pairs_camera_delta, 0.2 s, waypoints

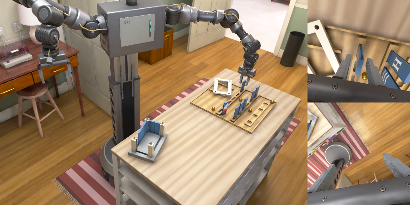R -451 -116 1276, -3 79 61, -89 25 -37, 110. L 637 -139 1944, -3 79 61, 75 42 -51, 35. Base. Camera 1141, 3 -79 -61

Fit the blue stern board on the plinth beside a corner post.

R: position x=+0 y=+0 z=+0 | L: position x=+0 y=+0 z=+0 rotation rx=-0.1 ry=+0.3 rz=+0.3 grip=-35
